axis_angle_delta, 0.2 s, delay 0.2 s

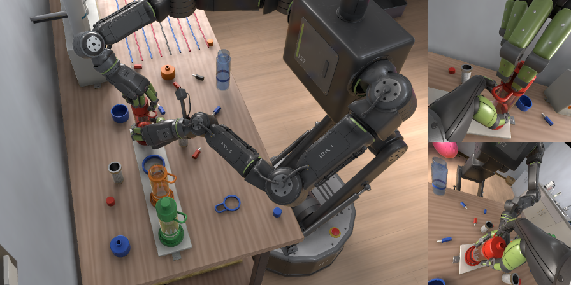R 537 -184 181, 0 1 -100, -71 70 1, 53, tips 15 13 125, 24 81 125, 6 81 125, -10 40 66, -22 39 59. L 539 -184 78, 15 -81 -56, -98 -18 0, 41, tips 15 -18 125, 24 -74 125, 6 -74 126, -10 -43 56, -22 -42 51. Base. Camera 700 644 1120, -25 -53 -81, -90 43 0

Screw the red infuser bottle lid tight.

right position: 0.1 -0.2 0.0; rotation: -0.93 -0.33 0.15 0.4; gripper: 4.7; thumb: 0.0 0.5 0.0; index: 0.0 -0.5 0.0; middle: 0.0 -0.5 0.0; ring: 0.0 0.0 -0.1; little: 0.0 0.0 0.0
left position: 0.0 -0.1 0.0; gripper: 2.7; thumb: 0.1 -2.4 -0.5; index: -0.1 1.1 -0.2; middle: 0.0 1.2 -0.4; ring: 0.0 0.0 0.0; little: 0.0 0.0 0.0
base: 0.0 0.0 0.0
